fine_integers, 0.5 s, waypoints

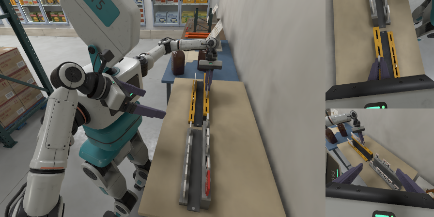R 310 -67 385, 40 68 -61, 85 -53 -2, 128. L 371 475 148, 11 -36 -93, -96 -29 0, 6. Base. Camera 575 -462 734, -38 68 -62, 89 46 -3
30956,-6692,38463,-21725,-11939,-10449,12800,37149,47494,14818,23139,-17124,4446,584,0,0,0

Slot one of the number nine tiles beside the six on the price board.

30974,-6694,38451,-21727,-11936,-10446,12800,37130,47381,13490,23117,-17121,4480,0,-1,-2,-6
